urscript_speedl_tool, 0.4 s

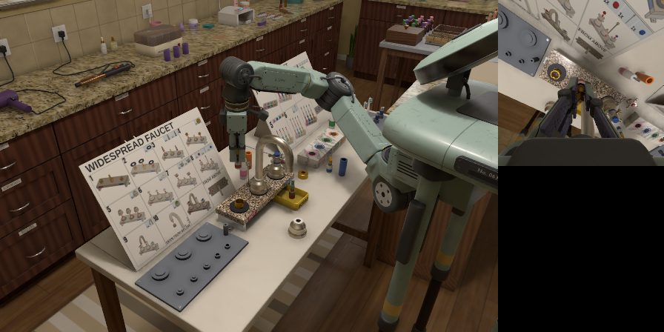R -31 621 1040, 0 100 1, 2 -1 100, 10. Base. Camera 1664, 0 54 84, 100 0 0

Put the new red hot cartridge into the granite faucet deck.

speedl(in_tool([-0.009, -0.154, 0.109, 0.00, 0.00, -0.51]), a=5)
rq_move(255)
set_base([0.000, 0.000, 0.000])
